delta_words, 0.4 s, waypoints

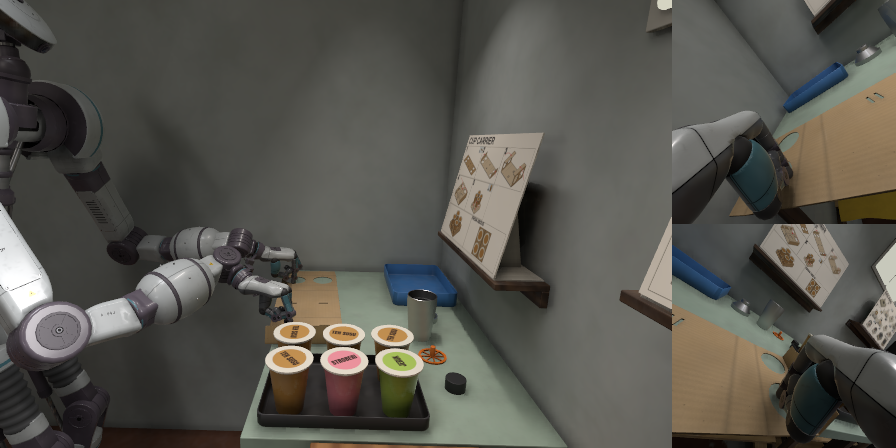R -130 515 984, 35 91 -21, 86 -40 -32, 0, tips 30 55 100, 26 60 153, 8 54 93. L -148 518 1360, 35 91 22, -85 41 -33, 0, tips 30 -54 100, 27 -52 150, 8 -55 93. Base. Camera 1335, 0 22 98, 100 -2 0

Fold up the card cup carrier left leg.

R down 2t500499500i500498499m500500500 L left 1 down 7 tipaway 0t501500500i501506498m500500500 B500500500
